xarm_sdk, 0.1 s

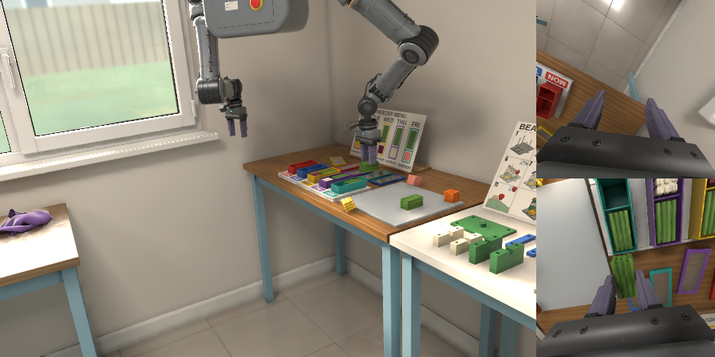R 286 -253 914, 0 0 -100, 50 87 0, 34. L 285 360 993, 0 0 -100, 18 98 0, 66. Base. Camera -1297 -863 1400, 79 54 -30, 54 -84 -9
right.set_servo_cartesian([285.7, -252.9, 913.5, -180.0, 0.1, 150.2])
right.set_gripper_position(311)
left.set_servo_cartesian([284.9, 359.8, 993.4, 179.9, 0.1, 169.8])
left.set_gripper_position(600)
base.move(0.0, 0.0, 0.0)

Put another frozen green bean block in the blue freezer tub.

right.set_servo_cartesian([300.9, -193.2, 913.5, -180.0, 0.1, 149.7])
right.set_gripper_position(268)
left.set_servo_cartesian([284.9, 359.8, 993.5, 179.9, 0.1, 169.8])
base.move(0.3, 0.1, 0.0)
